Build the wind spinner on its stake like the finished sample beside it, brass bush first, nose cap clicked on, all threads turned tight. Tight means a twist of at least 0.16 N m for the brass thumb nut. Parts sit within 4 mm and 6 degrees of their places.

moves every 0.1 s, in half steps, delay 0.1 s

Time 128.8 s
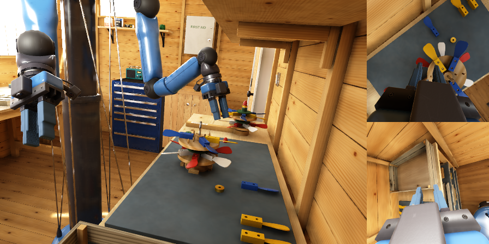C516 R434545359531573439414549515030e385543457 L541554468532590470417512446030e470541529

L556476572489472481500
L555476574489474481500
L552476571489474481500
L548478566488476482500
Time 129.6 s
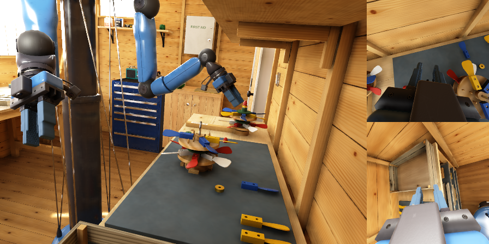C516 R434545359531573439414549515030e385543457 L561545495562573473444517419030e462543538

L500500500
hold
hold
B500498503
B499495510
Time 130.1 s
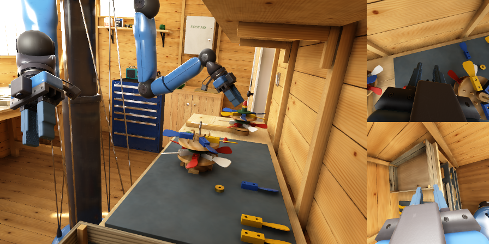C516 R434545359531573439414549515030e385543457 L562545495562573473444518419030e462543538

B498491519
B498487527
B498483534
B497479541
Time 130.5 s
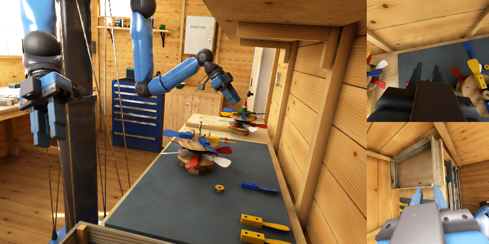C516 R440545359535573441413549509030e385543454 L559545503564573477449517416030e457543539

B497476548
B497473554
B496471559
B496468564
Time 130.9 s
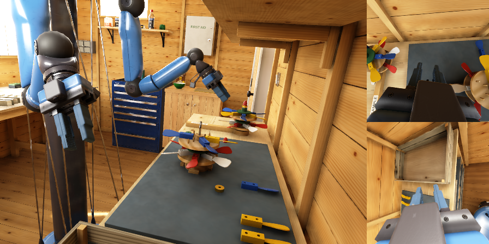C516 R455545359543573447413549496030e386543445 L551545520567573487463518409030e446543540

B496466569
B496464573
B496462577
B497461579
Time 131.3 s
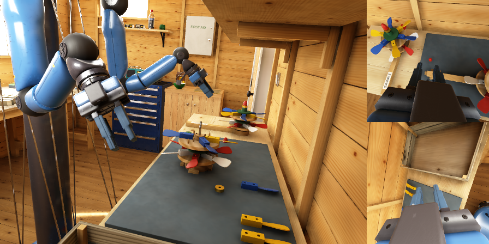C516 R476545363554573458416549477030e390543432 L535545541568573502484517403030e428543538

B497460581
B496460581
B496460581
B496460582
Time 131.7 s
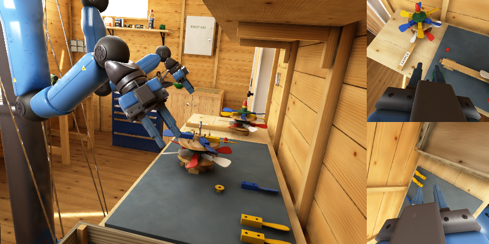C516 R499545373562573472424549457030e398543419 L512545560565573519508518402030e409543531

B496460581
B496461578
B496463574
B496465572
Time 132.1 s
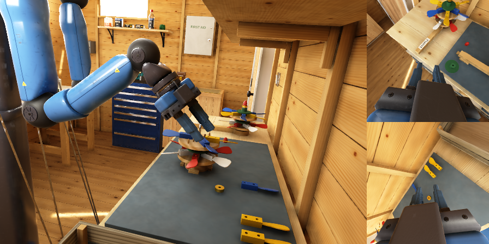C516 R518545389567573488437549439030e410543408 L485545572559573534532518407030e393543519

B496467568
B496469563
B497471557
B497475551
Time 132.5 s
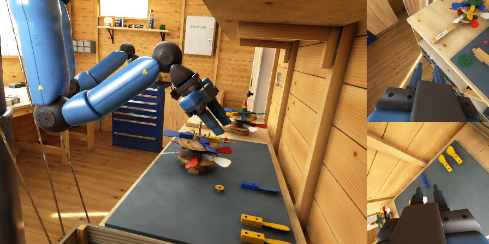C516 R531545404568573502451549428030e421543401 L461545578551573545550518415030e381543506

B497478546
B497481539
B498484532
B498488524
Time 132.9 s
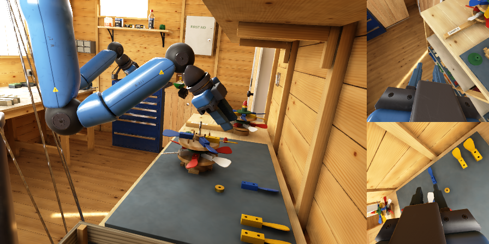C516 R538545416567573512461549422030e429543398 L445545578544573552561518423030e375543496

B498492516
B499496508
hold
hold
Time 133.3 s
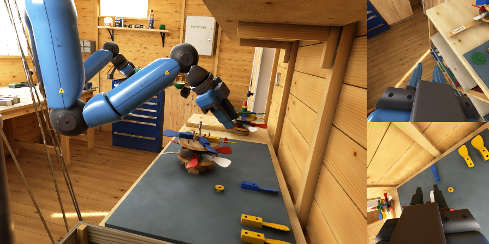C516 R539545420567573514464549420030e433543397 L440545578542573554564518425030e373543492

hold
hold
hold
hold
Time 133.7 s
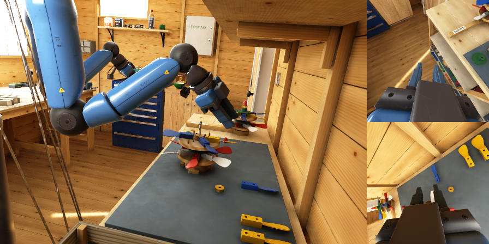C516 R539545420567573514464549420030e433543397 L440545578542573553564518425030e373543492

R508512503498498506500
R517528506494494513500
R528544511490490518500
R537556514486488523500
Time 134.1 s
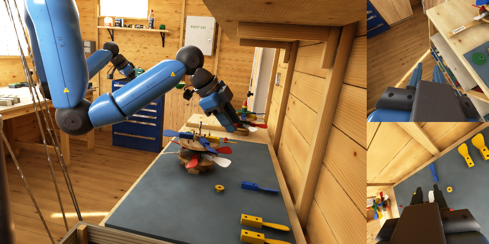C516 R542550421562578514464544418030e436543398 L440545578542573553564518425030e373543492

R544564514484486529500
R544568513484486530500
R542568512484484530500
R542568514484484530500
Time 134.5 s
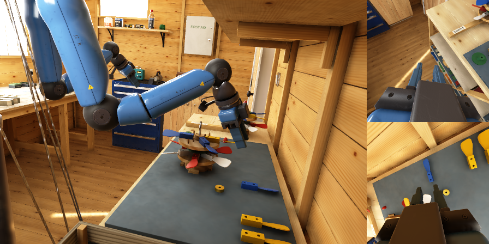C516 R551565424542590509465525410030e451539402 L440545578542573553564518425030e373543492

R542568514484486530500
R541570511486486529500
R537572510487486527500
R531570508488488523500
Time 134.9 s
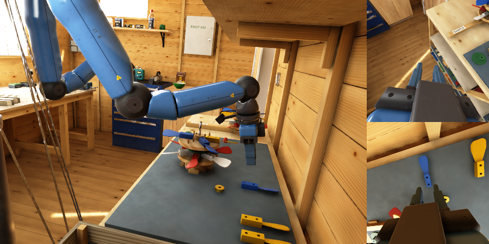C516 R561580427519598502472507404030e470532406 L440545578542573553564518425030e373543492

R518556504493492515500
R506540500496496505500
R500522500
hold
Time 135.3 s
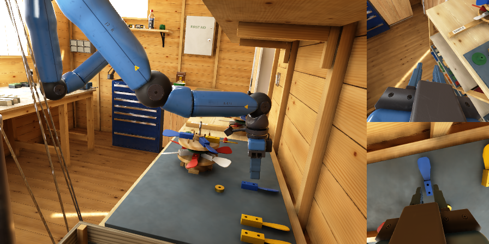C516 R564592428510599497477500403030e481524410 L440545578542573553564518425030e373543492

hold
hold
hold
hold
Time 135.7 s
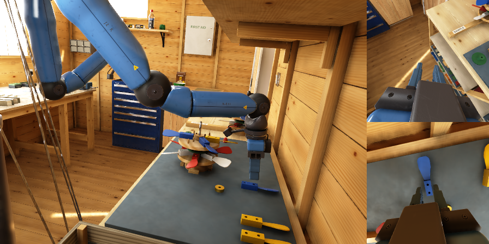C516 R564592428510599498477500403030e481524410 L440545578542573553564518425030e373543492

hold
hold
R499500502
hold
hold
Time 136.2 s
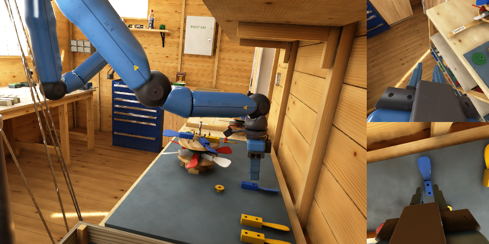C516 R564592428510599498477500403030e481524410 L440545578542573553564518425030e373543492

hold
R496512499
R494528498
R496536499
R498536499500500500470
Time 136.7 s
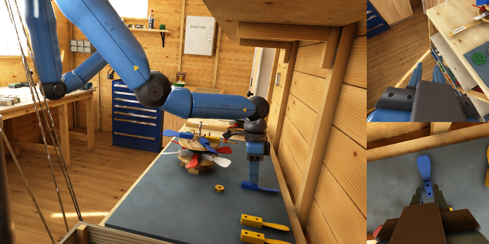C516 R563595428510599498477500403030e481524410 L440545578542573553564518425030e373543492

R498530499
R500522500
R502510501
hold
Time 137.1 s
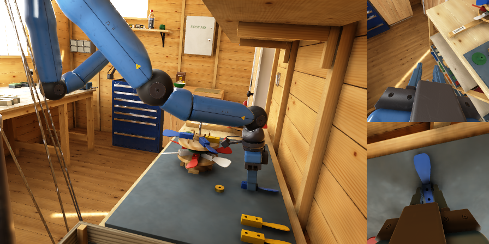C516 R563602428510599497477500403030e483522410 L440545578542573553564518425030e373543492

hold
hold
hold
hold
R500482500
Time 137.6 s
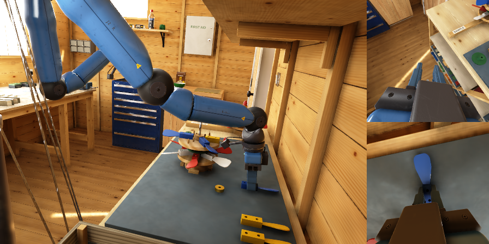C516 R563602428510599498477500403019e483522410 L440545578542573553564518425030e373543492

R497460501
R493438508499494502500
R486424518497486501500
R475416530494476498500
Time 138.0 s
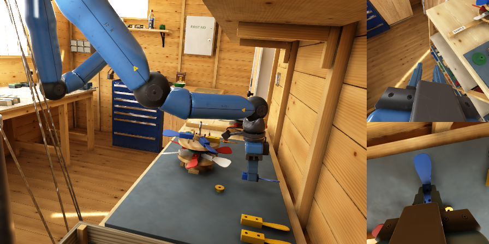C516 R563592429510599498480500402019e480524410 L440545578542573553564518425030e373543492

R467416542492468497500
R462422546494464500500
R462430546496464501500
R461440548497462501500
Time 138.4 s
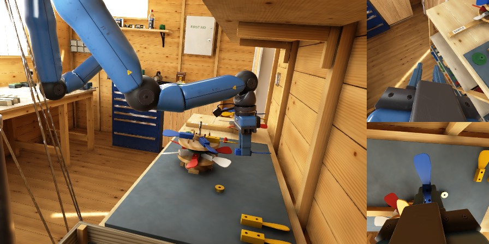C516 R555574438513599496504495400019e474528413 L440545578542573553564518425030e373543492

R460450552497462501500
R458464556499462502500
R457476560501462503500
R457486560503464503500
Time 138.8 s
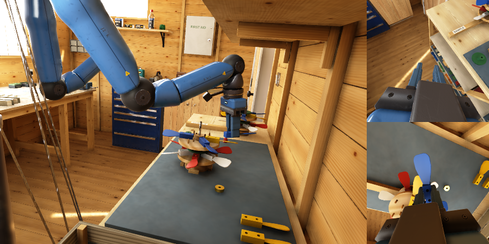C516 R546564450513599499533495406019e470529417 L440545578542573553564518425030e373543492

R457490561503464503500
R455494559503464503500
R455498555503464503500
R458502549503466503500
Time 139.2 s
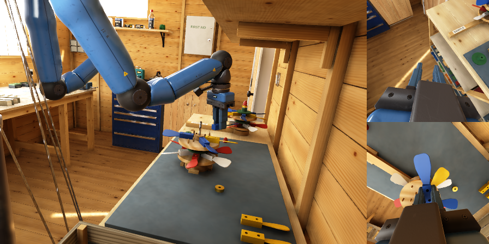C516 R537562463510599504558497418019e467530421 L440545578542573553564518425030e373543492

R463506542503470503500
R474516527501480503500
R487524515501490503500
R496516505
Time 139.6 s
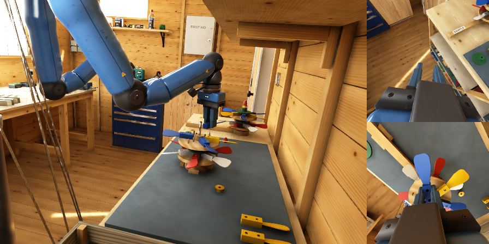C516 R530565471507599507572499431019e464531423 L440545578542573553564518425030e373543492

R500504500
R500500500
hold
hold
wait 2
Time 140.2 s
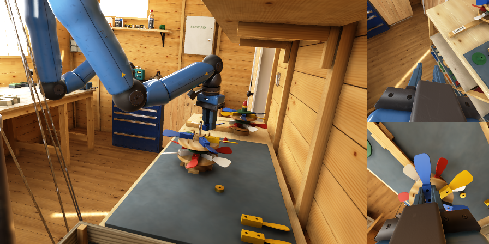C516 R529567472507599508573500431019e463531422 L440545578542573553564518425030e373543492

R498498499
hold
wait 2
R500512500
R498526499
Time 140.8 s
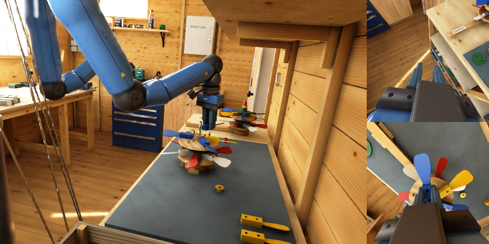C516 R529567472507599508573500431019e463531422 L440545578542573553564518425030e373543492

R499528497497500501500
R501524498
R500520500500500500500
R498518499500500500511
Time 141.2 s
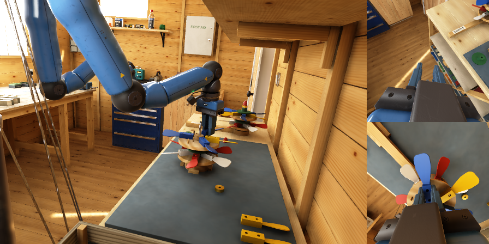C516 R529573471506600506573500431019e463531422 L440545578542573553564518425030e373543492

R498510499
hold
hold
hold
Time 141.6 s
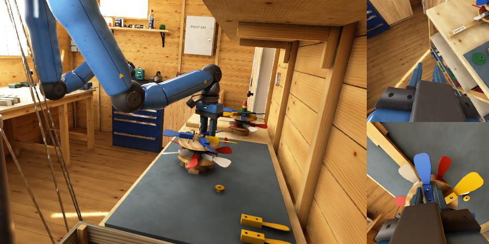C516 R529575471506600506573500431030e462532422 L440545578542573553564518425030e373543492

hold
R502482501
R503464497501502498500
R508460475501508498500
R516466451500516500500
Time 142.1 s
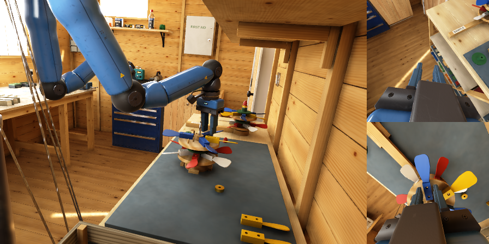C516 R530570471507600507572500430030e462532422 L440545578542573553564518425030e373543492

R524480426501524498500
R529494411501530498500
R531506405501532498500
R531512405501534496500
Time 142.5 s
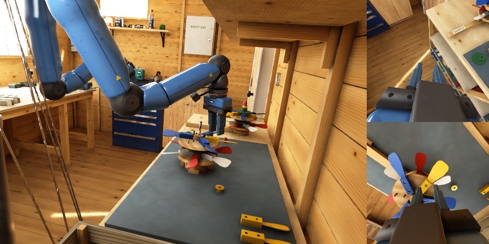C516 R535566454509599506557499418030e463533416 L440545578542573553564518425030e373543492

R529518406501534496500
R524522407499532496500
R524526409499532496500
R522530408500532494500
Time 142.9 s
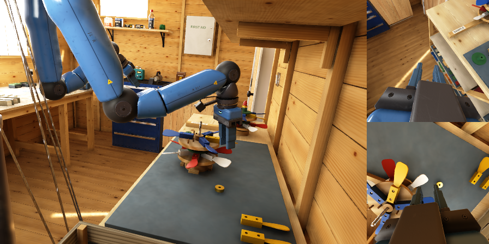C516 R541571433513599504534499406030e461535408 L440545578542573553564518425030e373543492

R522530408500532494500
R521528406500532494500
R521530406500530494500
R518530407500530494500
